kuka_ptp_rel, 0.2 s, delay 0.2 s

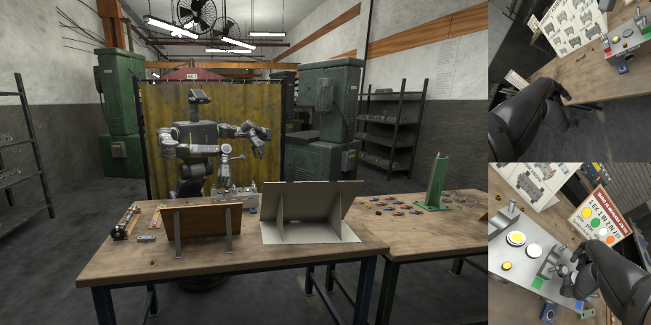R joints 87 14 -93 89 50 -98 98, 532 -46 114, -5 -10 -99, 90 -43 0, 18, tips 17 24 107, 17 70 108, 6 44 70, -10 40 62, -21 39 55. L joints 74 65 -57 135 58 -98 56, 402 271 227, 0 17 -99, -100 0 0, 25, tips 15 -19 125, 15 -74 126, 7 -44 74, -10 -40 66, -22 -39 60. Torso joints 289. Base. Camera 1598 -623 590, -81 53 -26, 55 84 -1

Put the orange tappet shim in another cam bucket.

R: PTP_REL {A1 0.01, A2 0.08, A3 0.03, A4 0.06, A5 0.00, A6 -0.01, A7 -0.03}
R: GRIP(17.7)
R: SET_ring({ring_x 0.1, ring_y 0.0, ring_z 1.4})
R: SET_little({little_x -0.1, little_y -0.5, little_z 2.2})
L: GRIP(24.9)
